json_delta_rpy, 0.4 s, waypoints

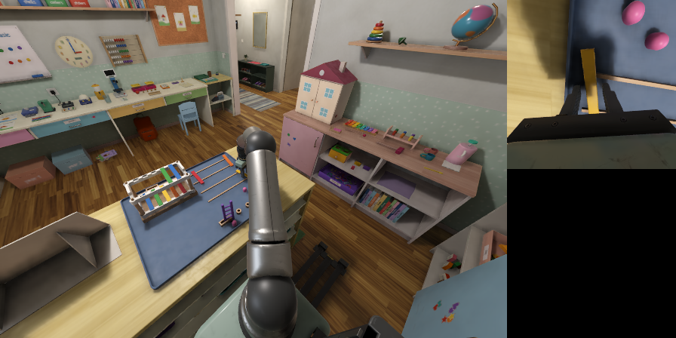R 580 -371 26, 0 0 -100, -24 97 0, 37. Base. Camera -6 94 732, 55 -50 -67, -67 -74 0

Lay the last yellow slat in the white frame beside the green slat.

{"arm": {"position": {"x": 0.2, "y": 0.0, "z": -0.1}, "grip": 0.00}, "base": {"forward": 0.0, "left": 0.2, "turn_left": 0.0}}
